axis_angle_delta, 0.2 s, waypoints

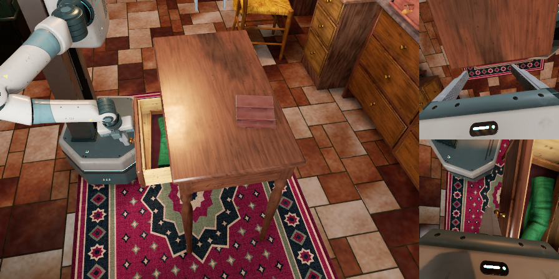R 246 -483 38, 9 26 -96, 98 13 13, 0. L 606 176 279, 0 0 -100, -99 -15 0, 128. Base. Camera 548 -1385 1122, 3 64 -76, 100 -2 2

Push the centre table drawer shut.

right position: 7.0 1.2 -0.1; rotation: -0.12 -0.84 -0.54 0.8
left position: 0.1 0.0 0.0; rotation: -0.34 0.93 -0.09 0.3
base: 0.0 0.0 0.0
